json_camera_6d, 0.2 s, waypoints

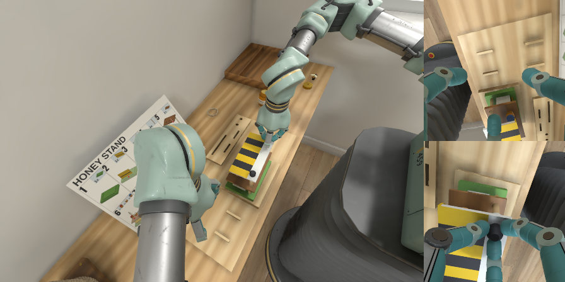R 186 -6 637, 10 59 80, 65 57 -50, 14, tips 0 -15 147, 14 8 146, -13 7 147. L -32 159 440, 10 59 80, -96 -16 23, 70, tips 0 43 146, 37 -21 147, -37 -22 146. Base. Camera 728, -10 -59 -80
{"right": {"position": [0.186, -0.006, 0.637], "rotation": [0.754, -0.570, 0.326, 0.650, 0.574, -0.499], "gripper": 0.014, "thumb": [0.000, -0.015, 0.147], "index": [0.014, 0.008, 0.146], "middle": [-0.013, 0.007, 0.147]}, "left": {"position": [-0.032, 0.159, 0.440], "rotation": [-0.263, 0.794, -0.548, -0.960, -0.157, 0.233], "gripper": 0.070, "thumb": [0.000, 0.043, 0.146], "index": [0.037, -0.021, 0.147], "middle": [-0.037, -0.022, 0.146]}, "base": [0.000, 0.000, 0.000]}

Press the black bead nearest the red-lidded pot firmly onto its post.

{"right": {"position": [0.192, -0.004, 0.634], "rotation": [0.754, -0.569, 0.328, 0.649, 0.574, -0.499], "gripper": 0.000, "thumb": [0.000, -0.009, 0.144], "index": [0.006, 0.003, 0.142], "middle": [-0.005, 0.002, 0.143]}, "left": {"position": [-0.032, 0.159, 0.440], "rotation": [-0.263, 0.793, -0.549, -0.960, -0.157, 0.233], "gripper": 0.070, "thumb": [0.000, 0.043, 0.146], "index": [0.037, -0.021, 0.147], "middle": [-0.037, -0.022, 0.146]}, "base": [0.000, 0.000, 0.000]}
